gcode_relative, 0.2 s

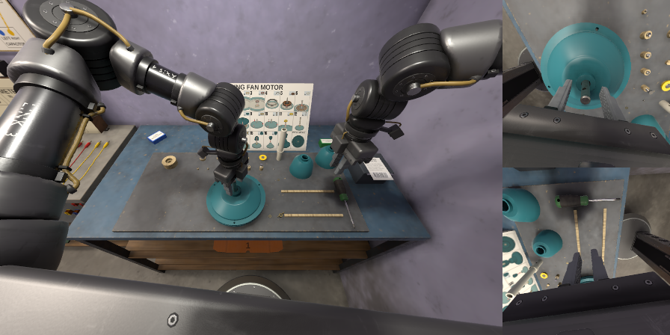R 472 -213 209, 0 0 -100, -96 -27 0, 19. L 437 94 120, 0 0 -100, 91 -41 0, 52. Base. Head 6 50. Camera 128 8 588, 64 6 -77, 10 -100 0

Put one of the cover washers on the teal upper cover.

T2 G91 G1 X12.1 Y0.7 Z39.0
